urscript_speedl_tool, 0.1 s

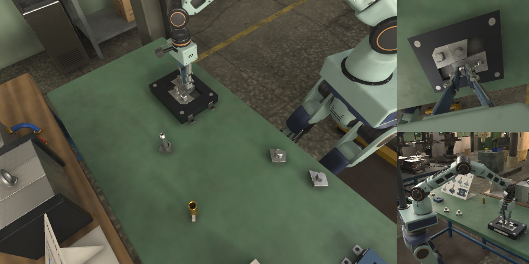R -85 670 710, 0 100 -1, -62 0 79, 17. Base. Camera 736, -5 82 57, 100 6 0

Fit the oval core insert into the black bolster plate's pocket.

speedl(in_tool([0.001, -0.002, 0.006, 0.00, 0.00, 0.00]), a=5)
rq_move(239)
set_base([0.000, 0.000, 0.00])
